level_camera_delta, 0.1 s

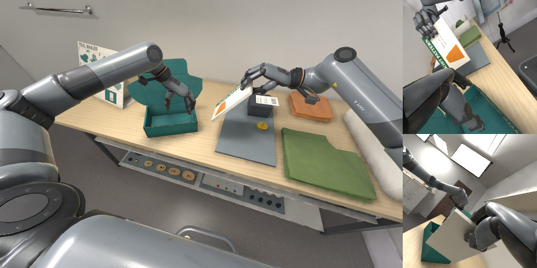R 164 264 444, -69 70 20, -67 -72 20, 5, tips 18 39 121, 25 60 125, 6 61 124, -14 61 122. L -97 373 469, -11 99 1, -99 -11 5, 83, tips 16 3 124, 28 -95 127, 6 -97 125, -17 -97 121. Base. Camera 1317, 0 76 65, 100 0 0

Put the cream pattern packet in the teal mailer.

R499499500500500500495t505532481i498475488m500487493r500495499 L499500500500500500501t499501499i500496498m500500500r500500500 B517501570
